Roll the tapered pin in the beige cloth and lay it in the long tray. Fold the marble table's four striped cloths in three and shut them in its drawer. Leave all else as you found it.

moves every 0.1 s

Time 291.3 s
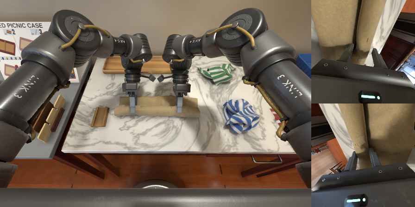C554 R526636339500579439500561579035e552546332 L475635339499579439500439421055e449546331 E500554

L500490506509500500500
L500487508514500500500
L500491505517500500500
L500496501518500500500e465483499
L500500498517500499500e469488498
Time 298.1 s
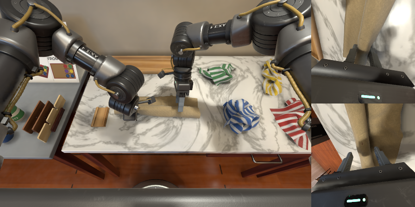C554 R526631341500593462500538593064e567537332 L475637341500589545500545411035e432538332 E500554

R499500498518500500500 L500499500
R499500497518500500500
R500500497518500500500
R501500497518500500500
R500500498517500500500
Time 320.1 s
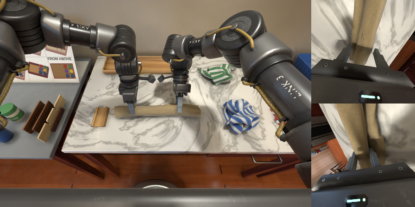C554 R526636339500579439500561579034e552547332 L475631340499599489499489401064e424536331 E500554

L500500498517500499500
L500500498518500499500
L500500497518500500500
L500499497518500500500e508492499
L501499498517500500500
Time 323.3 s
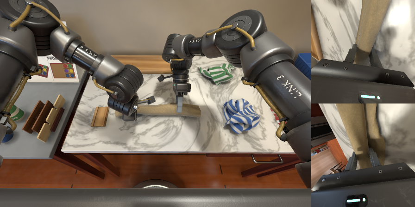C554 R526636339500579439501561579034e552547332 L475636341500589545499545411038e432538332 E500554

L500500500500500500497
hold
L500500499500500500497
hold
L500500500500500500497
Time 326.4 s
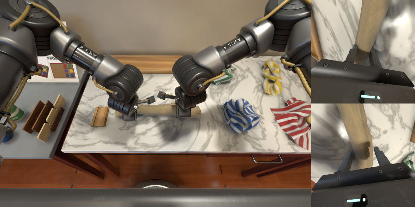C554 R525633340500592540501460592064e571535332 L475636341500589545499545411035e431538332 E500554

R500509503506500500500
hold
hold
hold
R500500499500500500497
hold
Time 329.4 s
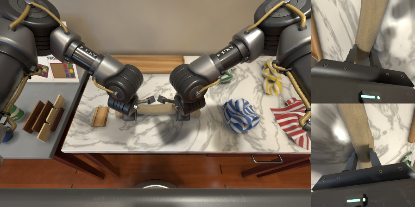C554 R525636341500589545500455589035e569537332 L475636341500589545499545411035e431538332 E500554

R501500500493500500500 L500499500493500500500
R501500499488500500500 L499499500488500501500
R500499499485500499500 L499499499485500501500
R501499499483500499500 L499498499483500500500
R501499499483500500500 L499498499483500500500
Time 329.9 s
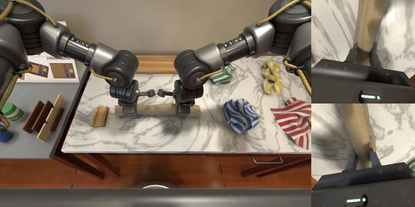C554 R525636340501596528500472596035e576536331 L475636340500596528499528404035e424537331 E500554

R500499499483500500500 L499498500483500500497
R500499499483500500497 L500499499483500500497
R501500499483501500500 L500499499483500500500
R500500499483501500500 L500499499483500500500
R500500499483500500497 L500499499483500501500e508503502
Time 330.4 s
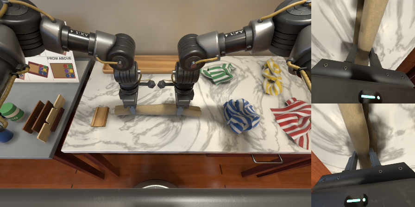C554 R526635340501600493501507600034e578538331 L475635340500600493499493400034e423538331 E500554

R500500499483500501500 L500500499483500501497
R500500499484500501500 L500500499484500500497
R500500499483500500500 L500500499483499500500
R500500499483500499500 L500500499483500500500
R500500499483500500500 L499501499483500500497
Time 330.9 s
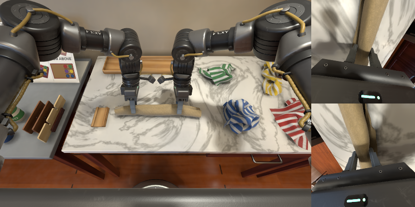C554 R526636339500593463500537593034e570542332 L475636340500593463499463407034e431542332 E500554

R500500499483500500500 L500501498483500501500e535507501
R501501498484500500500e464507499 L500501498484500501500
R500501498487500500500 L500501499487500501500
R500500500491500500500 L500501499491500500500e528507497
R500500500495500500500 L500501500495500500500
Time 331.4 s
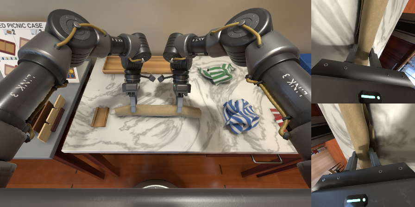C554 R526636339500580440500560580034e553546332 L475636339500580440500440420034e449547331 E500554

hold
hold
hold
L499500499
L499499498500500500510
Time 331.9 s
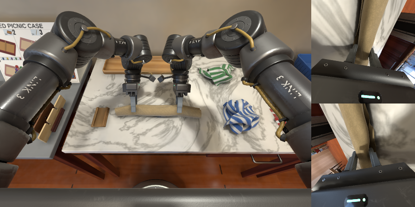C554 R526636339500579439500561579034e552547332 L475636339500579439500439421034e450547331 E500554

L499499498500501500509
L500498498500501500521
L500496500502500500500
L500494503505500500521
L499490507510500500500
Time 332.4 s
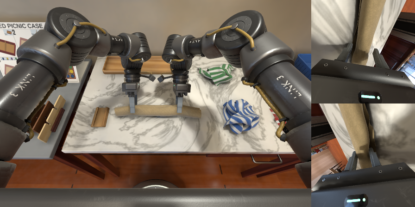C554 R526636339500579439500561579034e552547332 L475635339499581441499441419064e447545331 E500554

L499487508513500500500
L500490505516500500500
L500497501517500500500
L500500499518500500500
L500500498518500499500e474489497
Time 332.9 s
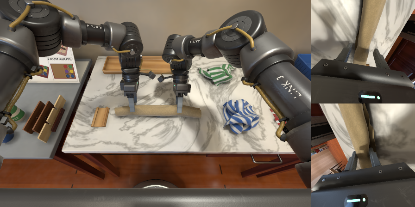C554 R526636339500579439500561579034e552547332 L475631341499594467499467406064e430538332 E500554

L501500497518500499500
L501501497517500500500
L501500498517500500500
L500500498518500499500
L499500497518500499500
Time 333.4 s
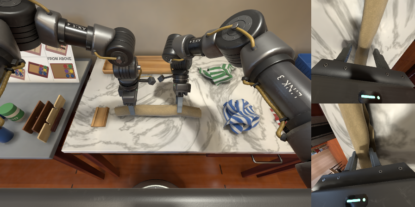C554 R526636339500579439500561579034e552547332 L475631340500600499499499400064e422533330 E500554

L499499497517500500500
L500499497517500500500
R500500500 L501500498518500500500
L500505500518500500500
L500510503516500500497e520507503
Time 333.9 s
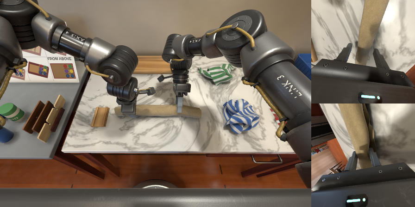C554 R526636339500579439500561579034e552547332 L475632339500595531499531405064e426533331 E500554

L500513504514500500497e520510503
L501513504510500500497
L500509503506500500500
hold
L500500500
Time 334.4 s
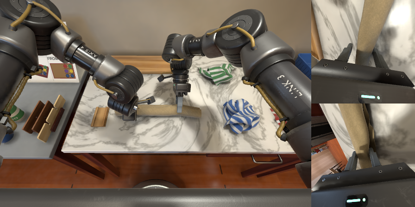C554 R526636339500579439500561579034e552546332 L475636341500589546499546411061e432537332 E500554

hold
hold
hold
L500500500500500500497
hold
hold
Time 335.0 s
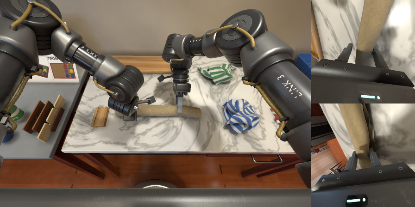C554 R526636339500579439500561579034e552546332 L475636341500589546499546411058e432537332 E500554

hold
L500500500500500500497
hold
L500500499500500500497
hold
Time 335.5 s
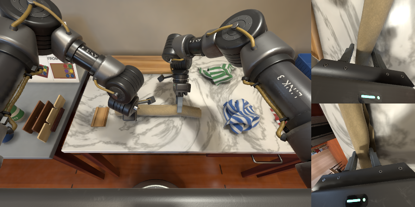C554 R526636339500579439500561579034e552546332 L475636341500589546499546411052e433537332 E500554

L500500500500500500497
hold
L499500500500500500497
hold
L500500500500500500497
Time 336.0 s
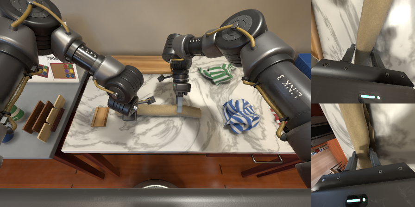C554 R526636339500579439500561579034e552546332 L475636341500589546499546411043e432537332 E500554

hold
L500500500500500500497
hold
L500499500500500500497
hold
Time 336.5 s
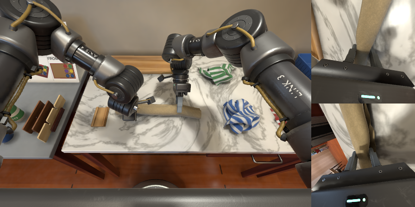C554 R526636339500579439500561579034e552546332 L475636341500589546499546411037e432537332 E500554

L500500500500500500497
L500500500
L500500500500500500497
hold
L500500500500500500497
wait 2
R500499499
R500498498499500500508
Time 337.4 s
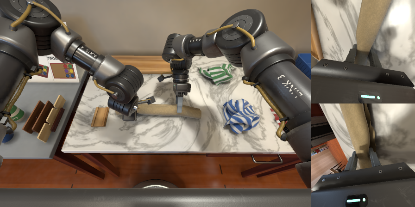C554 R526636339500579439500561579034e552546332 L475636341500589545499545411035e432537332 E500554

R500498498
R499498498500500500521
R500496500502500500500
R500493503504500500509
R501489507509500500500
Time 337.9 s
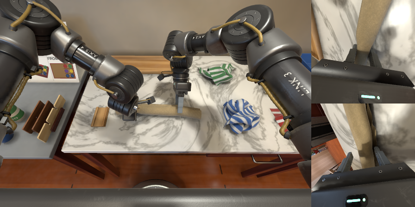C554 R525633339500581442501558581065e555544332 L475636341500589545499545411035e432537332 E500554

R501488508514500499500
R500491505516500500500
R500496501517500500500e531483498
R500500499518500500500e528486497
R499501498518500500500
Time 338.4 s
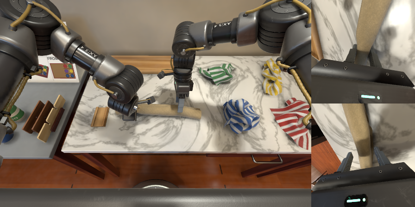C554 R526631341500595469501531595065e570535332 L475636341500589545499545411035e432537332 E500554

R499500497518500500500
R500500497518500500500
R501500497518500500500
R500500498518500500500
R500499498517500500500
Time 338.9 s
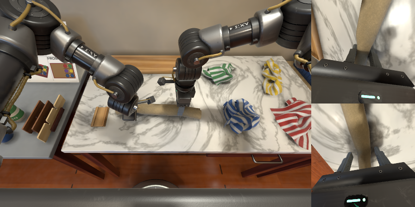C554 R525630340500600502501498600065e578532330 L475636341500589545499545411035e432537332 E500554

R500499497517499500500
R500499497518500500500
R500500498518500500500
R500505501517500499500
R500511503516500499497
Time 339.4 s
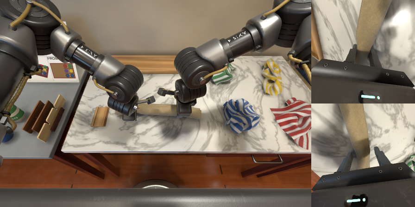C554 R525631339501594533501467594065e574531331 L475636341500589546499546411035e432537332 E500554

R499514504514500500500
R500513504511499500500
R500508503506499500500
R500503501502500500500
hold
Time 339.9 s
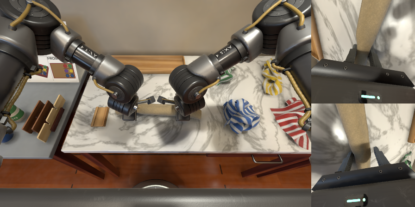C554 R525636341500589545500455589062e567537332 L475636341500589545499545411035e432537332 E500554

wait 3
R500499500500500500497
hold
hold
R500500500500500500497
hold
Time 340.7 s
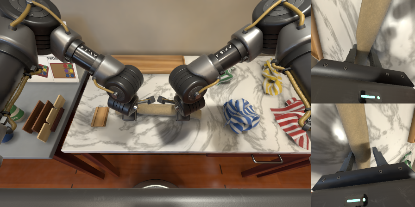C554 R525636341500589545500455589055e567536332 L475636341500589545499545411035e432537332 E500554

R500500500500500500497
hold
R500500499500500500497
hold
R500500500500500500497
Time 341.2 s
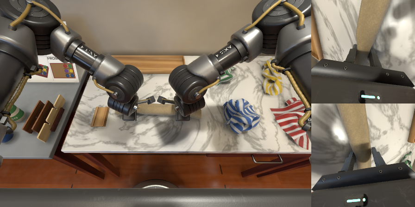C554 R525636340500589545500455589049e567536332 L475636341500589546499546411035e432537332 E500554

hold
R500500500500500500497
hold
R500500500500500500497
hold
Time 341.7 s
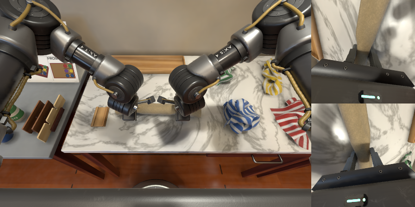C554 R525636340500589545500455589041e567537332 L475636341500589546499546411035e432537332 E500554

R500500500500500500497 L500500500500500500497
hold
R500499500500500500497
hold
R500499500500500500497
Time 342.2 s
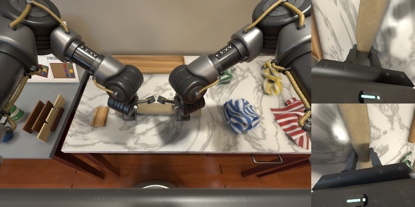C554 R525636340500589545500455589036e567536332 L475636341500589546499546411035e432537332 E500554

hold
R500500500500500500497
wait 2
R501499500497500500500 L500500499496500500500
R501499500493501500500 L500499499492500500500
R501499500488501500500 L500499500488500500500
R500499499485500500500 L500499500485500501500
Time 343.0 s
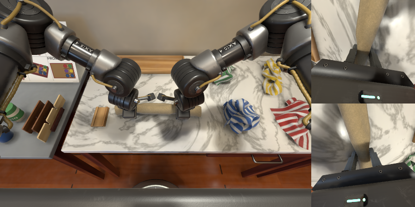C554 R526636340501593536501464593036e572536332 L475636341500593536500536407035e428536331 E500554

R500498499484500501500 L500499499484500501497
R500498499483500501500 L500499499483500500500
R500499499483500500500 L500498499483500500500
R500499499483500500497 L500499499483500500500e497499500
R500499499483500500500 L500500499483500500500
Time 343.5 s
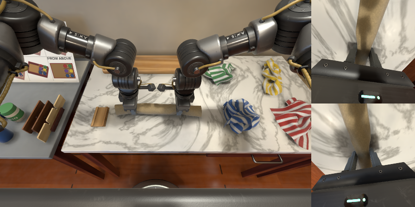C554 R526636340501600506501494600036e578536331 L475636340499600506500506400035e423536331 E500554

R500500499483500501500 L500500499483500500500
R500501499483500501500 L500500499483500500497
R500500499483500500497 L500500499483500500500
R500499499483500500500 L500500499483500500500
R500499499483500500500 L499500499483500500500
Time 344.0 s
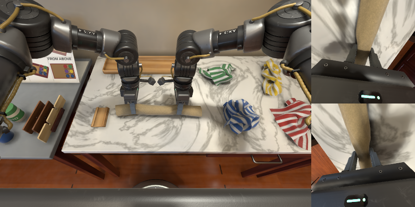C554 R526636339500597475500525597036e574539332 L475636340500597475499475403034e427540331 E500554

R500500499483500500500 L499500498483500500500
R501501499483500500500 L500500499483500501500
R501501499483500500500 L499501499483500501500
R501501499484500500500 L500501499484500501497
R501501498487500499500 L499501498487500500500e537508497
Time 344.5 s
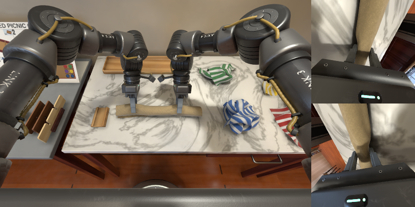C554 R526636339499584446500554584036e560545332 L475636339500584446500446416034e442546332 E500554

R500500499490500499500 L500500499490500500500
R499500500495500500500e483501498
Re498501500 L500501500499501501497
hold
hold
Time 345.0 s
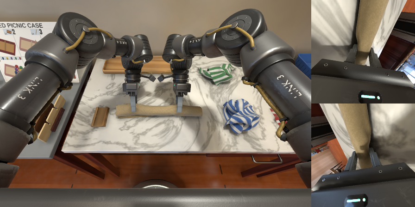C554 R526636339499579439500561579036e552546332 L475636339499579439499439421034e451548331 E500554

hold
hold
L500499499
L500499498500499500510
L500498498
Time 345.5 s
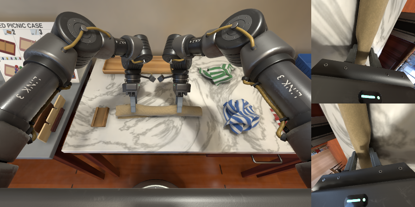C554 R525636339500579439500561579036e552546332 L475636339499579439500439421034e450547331 E500554

L500498498500500499523
L500496500502500499500
L499494502504500500518
R500500500500500500497 L499489507508500500500e480482502
L500487509513500500500
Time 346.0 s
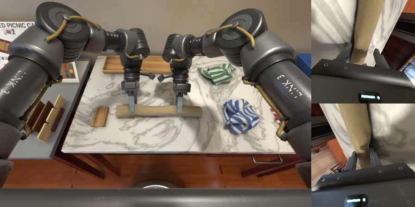C554 R526636339499579439500561579036e552546332 L475632340500584446500446416066e445543332 E500554

L500490506516500500500
L500495501518500500500
L500499499519500499500
L500500498518500499500
L501500497518500500500
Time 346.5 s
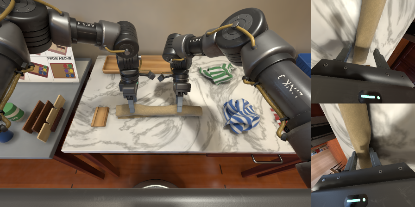C554 R526635339500579439500561579036e552546332 L475630341500597476499476403066e427536331 E500554

L501500497518500500500
L500500498518500500500
L499499498518500500500
L500499497518500499500
L501500498517500499500
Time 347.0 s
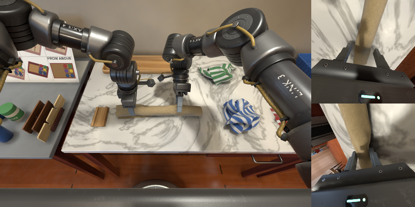C554 R526635339499579439500561579036e552546332 L475630339500600509500509400066e421533330 E500554

L500505499517500500500
L500510501517500500500e514503502
L500514503514500500500e513508503
L501514503511500500500
L500509501506500500500
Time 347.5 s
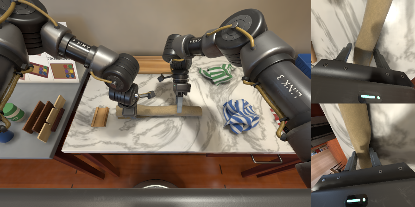C554 R526636339499579439500561579036e552546332 L475636340500594533500533406066e426537331 E500554

hold
hold
L500500500500500500496
hold
L500500500500500500496
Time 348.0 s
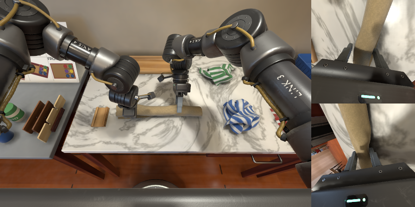C554 R526636339499579439500561579036e552546332 L475637341500594534500534406062e427537331 E500554

hold
L500500500500500500496
hold
L500500500500500500496
hold
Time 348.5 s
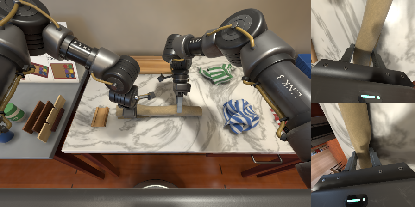C554 R526636339499579439500561579036e552546332 L475637341500594534500534406050e427537331 E500554

L500500500500500500496
hold
L500500500500500500496
hold
L500500500500500500496
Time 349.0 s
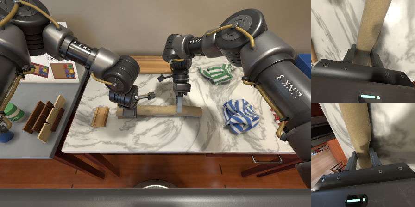C554 R526636339499579439501561579036e552546332 L475637341500594534500534406039e427537331 E500554

hold
L500500500500500500496
R500500499500500500500
hold
hold
L500499500500500500496
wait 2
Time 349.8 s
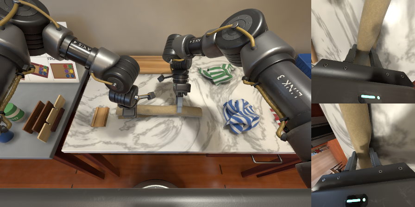C554 R526636339499579439501561579036e552546332 L475637341500594534499534406037e427537331 E500554

hold
R500499499
R500498499500500500507
R500498498
R500498498500500500521
R500497500501499500500
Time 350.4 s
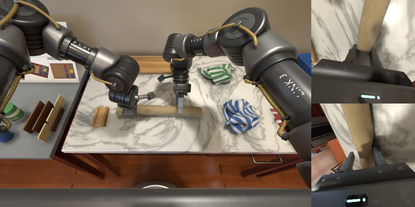C554 R526635338500579439501561579054e553546332 L475637341500594534499534406037e426537331 E500554

R500494502503499500512
R500490506508500500500
R501487509514500500500
R501490506517500500500
R500495501518500500500
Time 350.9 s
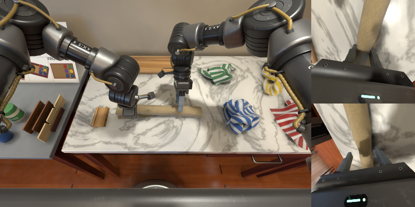C554 R526631341500590457501543590066e564539332 L475637341500594534499534406037e426537331 E500554

R500499499518500500500
R499500498518500500500
R499500497518500500500
R500500497518500500500
R500500498518500500500
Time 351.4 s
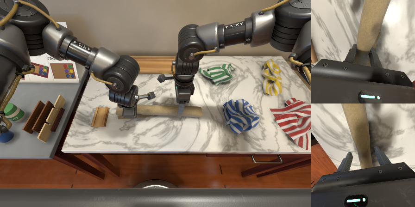C554 R526631340500599489501511599066e577534331 L475637341500594534499534406037e426537331 E500554

R500499498518500500500
R500499497518500500500
R500500497518500500500
R500505499518500500500
R500511502517500500497
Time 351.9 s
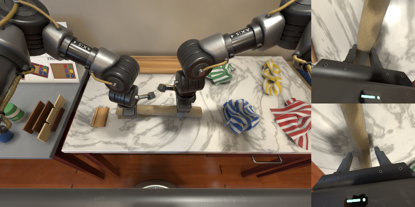C554 R525632339500598522501478598066e577532331 L475637341500594534499534406037e426537331 E500554

R500514503514500500497
R500513503510500500497 L500500500
R500509501506500500500
hold
hold
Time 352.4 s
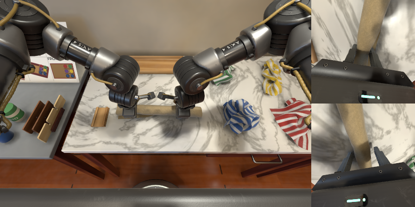C554 R526637340500594534501466594063e573537332 L475637341500594534499534406037e426537331 E500554

R500500500
hold
hold
hold
R500500500500500500496
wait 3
